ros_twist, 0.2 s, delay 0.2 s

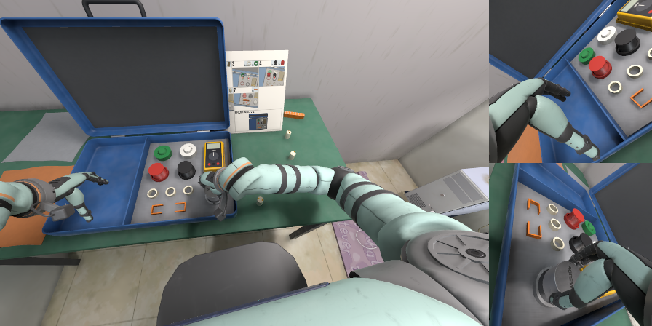R 362 28 840, 0 0 -100, 73 68 0, 48, tips 13 8 104, 18 68 105, 3 69 105. L 360 308 919, -10 0 -99, -99 1 10, 81, tips 13 10 103, 18 -89 104, 3 -89 105. Base. Head -12 49. Camera 149 -14 1324, 52 -13 -85, -20 -98 3

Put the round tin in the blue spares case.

right_twist: {linear: {x: -0.001, y: 0.001, z: -0.021}, angular: {x: 0.00, y: 0.00, z: 0.00}}
right_gripper: {position: 0.033}
right_thumb: {thumb_x: 0.000, thumb_y: 0.000, thumb_z: 0.000}
right_index: {index_x: 0.000, index_y: 0.000, index_z: 0.000}
right_middle: {middle_x: 0.000, middle_y: 0.000, middle_z: 0.000}
left_twist: {linear: {x: 0.000, y: 0.000, z: 0.000}, angular: {x: 0.00, y: 0.00, z: 0.00}}
left_gripper: {position: 0.081}
left_thumb: {thumb_x: 0.000, thumb_y: 0.000, thumb_z: 0.000}
left_index: {index_x: 0.000, index_y: 0.000, index_z: 0.000}
left_middle: {middle_x: 0.000, middle_y: 0.000, middle_z: 0.000}
cmd_vel: {linear: {x: 0.000, y: 0.000}, angular: {z: 0.00}}
head: {pan: 0.00, tilt: 0.00}
